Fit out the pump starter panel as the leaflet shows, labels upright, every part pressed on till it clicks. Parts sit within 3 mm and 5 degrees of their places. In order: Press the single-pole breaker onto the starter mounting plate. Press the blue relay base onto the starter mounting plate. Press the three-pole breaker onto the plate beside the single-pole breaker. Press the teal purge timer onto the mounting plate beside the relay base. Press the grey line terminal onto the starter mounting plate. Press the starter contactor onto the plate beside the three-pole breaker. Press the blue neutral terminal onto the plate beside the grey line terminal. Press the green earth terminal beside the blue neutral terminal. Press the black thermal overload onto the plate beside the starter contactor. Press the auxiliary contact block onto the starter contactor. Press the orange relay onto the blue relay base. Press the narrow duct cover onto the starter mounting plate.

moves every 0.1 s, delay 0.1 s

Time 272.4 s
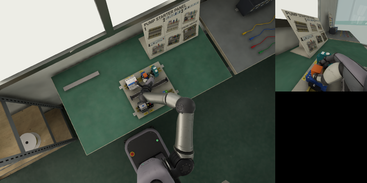C581 R512779321464569563587501548018t513523604i519554605m505554605r492536547e555698261

R500505499
R500507499
R500506499
hold
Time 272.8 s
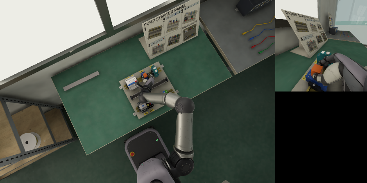C581 R512781321464568564587500548018t513523604i520554605m505554605r492536547e554699261

R499503499
Rt500520493
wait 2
R499504500
R499506500
R498508500
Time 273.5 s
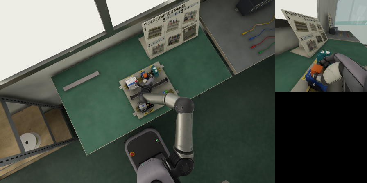C581 R513781321464567565588500548018t514523604i520554605m505554605r492536547e554699261

R498509500
R498510500
R498511501
R498512500
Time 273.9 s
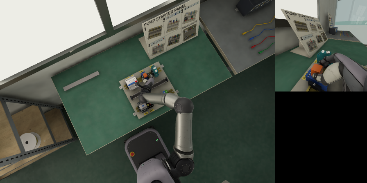C581 R512782321464567565588500548018t514524604i520554606m505554604r492536547e553700261

R498510501
Rt498520493i499488496m499492497
hold
R499505500
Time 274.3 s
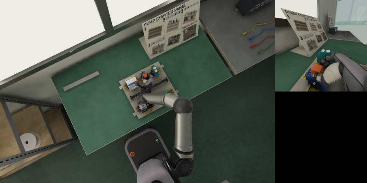C581 R512783321464567565588500548018t514523604i521554605m505554604r492536547e553701262

R499501500
R499499499
R499498499
R499498499
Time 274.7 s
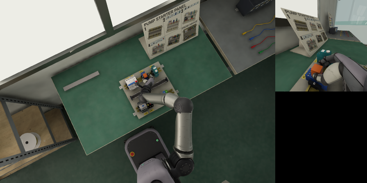C581 R512782321464568564588500548018t514523604i521554605m505554604r492536547e553700261

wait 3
Rt499510498i499494499m500496499
R500500499t501500500i500499500m500499500
Rt500499500i500501500m500501500
Rt500498500i500503500m500503500
R499500499t500497500i500504500m500504500
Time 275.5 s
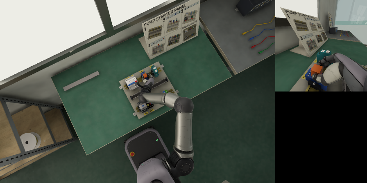C581 R513782321464568564588500548021t513521605i521555606m504555605r492536547e553700261

Rt499493500i500509500m500508500r500499502
Rt499488500i500513500m500512500r500498505
R500497499r500498506
R500489499t500494500i499506499m501506500r500499505
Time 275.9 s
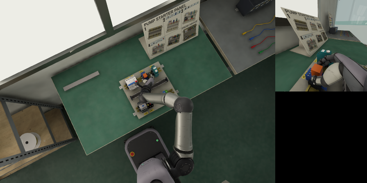C581 R512782321464568564587500548037t513514605i521564606m505564605r492535549e553700261

R500478500499499500500r500500504
R503466503497496498500
R507459507495492497500
R511459511492488494500
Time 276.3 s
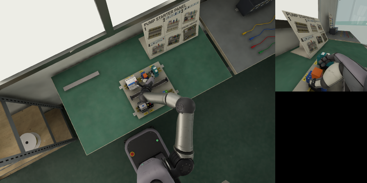C581 R513777322464569563587501549049t512509605i520570605m505569605r492534555e556696260

R513464515490486493500e530478486
R515471517488484491500
R515476518488484491500
R515481518489483490500
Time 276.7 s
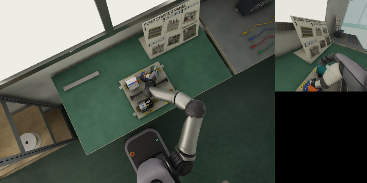C581 R517766326461577550579500561049t512508605i520570605m505570605r492534555e565689256

R514484518490483490500
R513487517491484490500
R513489516492485490500
R511492513493488491500
